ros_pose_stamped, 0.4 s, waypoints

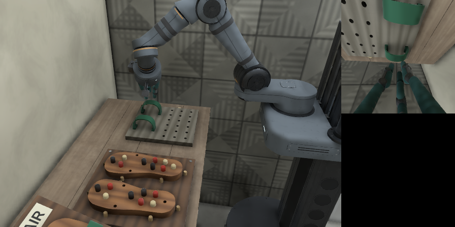R 603 -65 98, 11 -52 -84, 67 67 -33, 25. Camera 339 926 648, 15 -83 -54, -98 -17 0
pose: {position: {x: 0.6032, y: -0.0652, z: 0.0976}, orientation: {x: 0.334, y: 0.901, z: -0.236, w: 0.148}}
gripper: {position: 0.0253}

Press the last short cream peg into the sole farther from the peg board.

pose: {position: {x: 0.5456, y: -0.1375, z: 0.0716}, orientation: {x: 0.479, y: 0.877, z: -0.034, w: 0.024}}
gripper: {position: 0.0498}
